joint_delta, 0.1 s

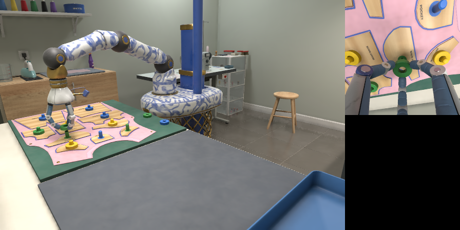R joints -10 61 10 44 -10 75 -27, 678 154 72, 1 -1 -100, 70 71 0, 35, tips 0 -26 146, 22 13 146, -22 13 146. Torso joints 478. Base. Camera 910 1082 386, -61 -73 -32, -76 65 -3

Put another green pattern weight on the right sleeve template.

R501499500506500495500485t500512496i485492493m515491493 B500500500
